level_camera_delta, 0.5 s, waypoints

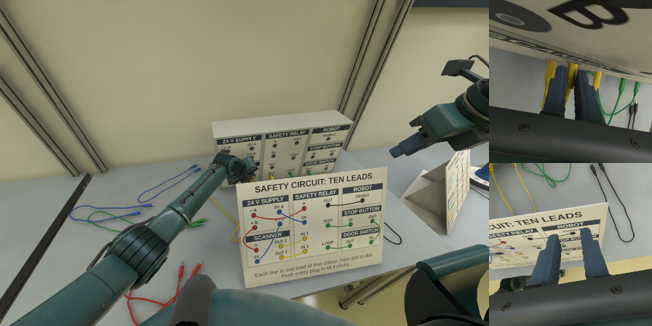R 340 222 308, -10 90 42, 97 0 23, 24. L 26 498 521, 40 74 54, 81 -56 17, 11. Base. Head -13 40. Camera 586, 0 64 77, 100 0 0

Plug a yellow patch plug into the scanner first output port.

R500501503500500500500 L497498510504498500489 B500500500
